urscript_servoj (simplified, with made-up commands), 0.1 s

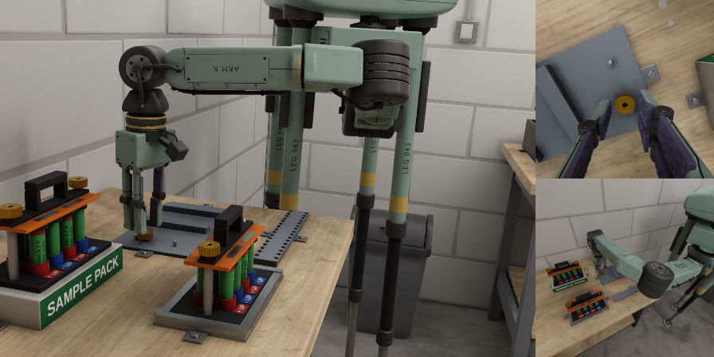R joints 11 107 93 93 73 87 -148, 508 -457 847, 0 0 -100, 71 -71 0, 32. Torso joints 580. Base. Camera 1444 -400 1165, -96 15 -25, 14 99 6
servoj([0.1902, 1.8734, 1.6169, 1.6305, 1.2742, 1.5122, -2.5872])
rq_move(188)
set_torso([0.580])
set_base([0.000, 0.000, 0.0000])

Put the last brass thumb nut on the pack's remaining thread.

servoj([0.1920, 1.8611, 1.6322, 1.6375, 1.2880, 1.4958, -2.5919])
